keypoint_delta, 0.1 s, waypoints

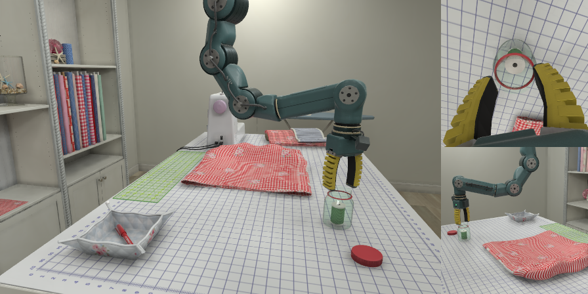R 310 283 734, 0 100 0, -95 0 -31, 52. Base. Camera 392, 0 24 97, 100 0 0

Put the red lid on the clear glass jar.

R501500500524501508472500492 B500500500
